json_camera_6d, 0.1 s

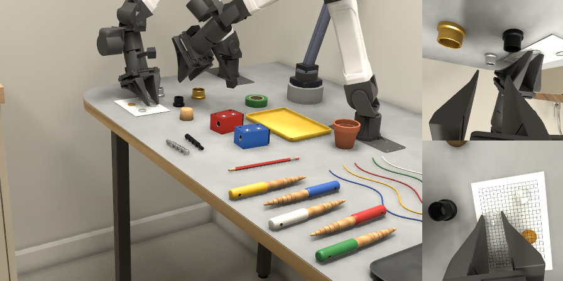R -157 -106 1692, 21 98 1, -83 19 -53, 25. L -66 -168 1703, -60 45 67, -66 20 -72, 39. Camera 544, 3 -93 -37
{"right": {"position": [-0.157, -0.106, 1.692], "rotation": [0.522, -0.106, -0.846, -0.826, 0.186, -0.532], "gripper": 0.025}, "left": {"position": [-0.066, -0.168, 1.703], "rotation": [0.459, 0.871, -0.177, -0.659, 0.200, -0.725], "gripper": 0.039}}

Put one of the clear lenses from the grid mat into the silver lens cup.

{"right": {"position": [-0.157, -0.105, 1.692], "rotation": [0.521, -0.110, -0.846, -0.826, 0.184, -0.533], "gripper": 0.020}, "left": {"position": [-0.065, -0.168, 1.703], "rotation": [0.459, 0.871, -0.177, -0.659, 0.200, -0.725], "gripper": 0.039}}
